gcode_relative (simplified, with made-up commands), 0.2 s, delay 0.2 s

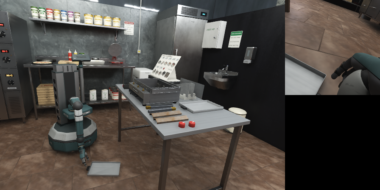R 554 -155 92, 28 25 -93, 67 -74 0, 44, tips 15 7 125, 15 87 126, 6 44 74. Base. Camera 1754 -812 1205, -60 74 -29, 76 64 6

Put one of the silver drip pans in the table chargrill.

G91 G1 X0.3 Y0.4 Z-4.3 A0.0 B0.0 C0.0 S43.9
